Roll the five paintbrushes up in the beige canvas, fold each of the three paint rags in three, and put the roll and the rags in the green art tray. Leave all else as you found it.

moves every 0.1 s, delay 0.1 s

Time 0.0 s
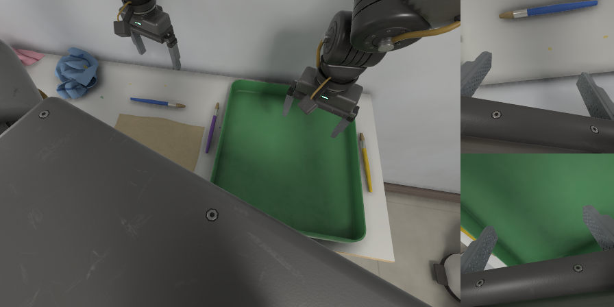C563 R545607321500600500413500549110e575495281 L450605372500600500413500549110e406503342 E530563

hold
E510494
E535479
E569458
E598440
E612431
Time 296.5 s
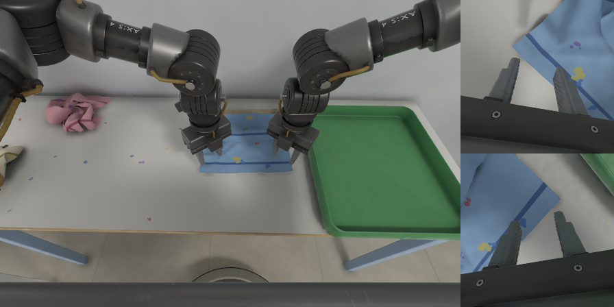C555 R536628333500600500577500436043e586524322 L485628332500600500579500562044e430533325 E500555

R500506502500520500500e501505501 L501506501500481500500
R500505502500520500500 L501505501500481500497
R500505501500519500500 L501505501500481500500
R499505501500519500500 L500505502500481500500
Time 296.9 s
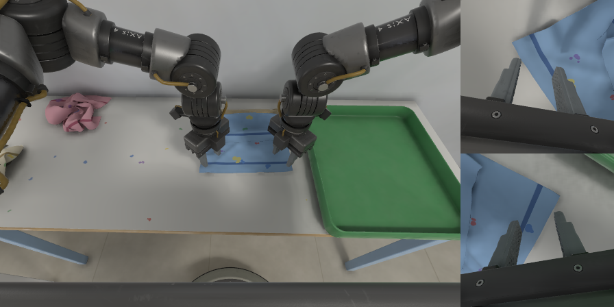C555 R536629334500600500557500418043e586526322 L485629333500600500560500580041e430535326 E500555

R500505501500519500500 L500505502500481500500
R499505501500519500500 L500505502500481500500
R499505501500519500500 L501505501500481500500
R499506501500519500497 L500506501500481500500e504501500
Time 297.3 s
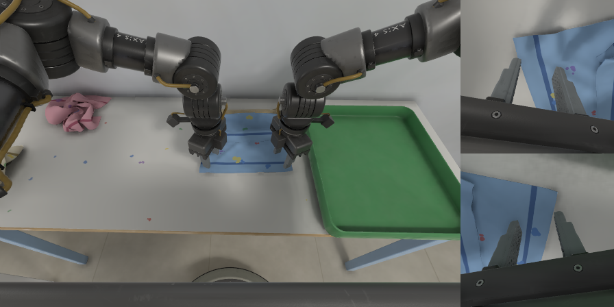C555 R535631334500600500537500407043e586528323 L485631334500600500541500591041e430538326 E500555

R500505502500519500500 L500505501500481500500
R500505502500519500500 L500505502500480500500
R500505501500519500500 L501505501500481500500
R499506501500518500500 L500505501500482500500
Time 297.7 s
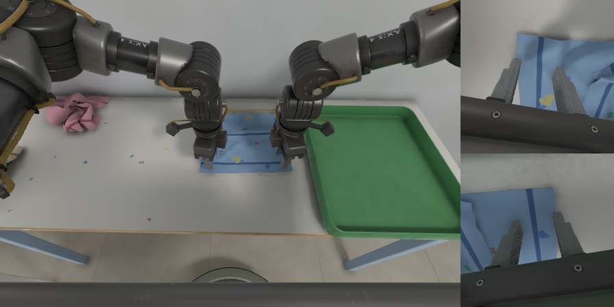C555 R535634335500600500509500400040e586532324 L485634334500600500512500599041e430540326 E500555

R500507501500512500500 L500507501500488500500
R500508500 L500509500
R500509499 L500509500
R500509500e498502501 L500508500
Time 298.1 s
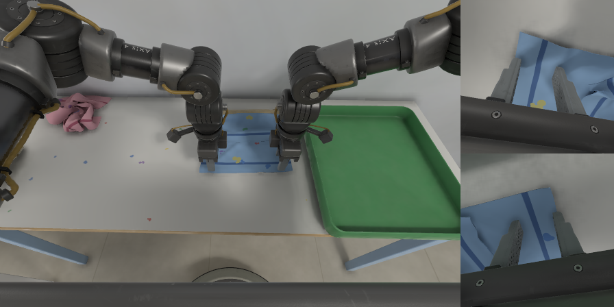C555 R535636335500600500498500400040e586534324 L485637334500600500501500600041e430542327 E500555

R500506500e498502501 L500506500
Re500499500
L500500500500500500497
hold
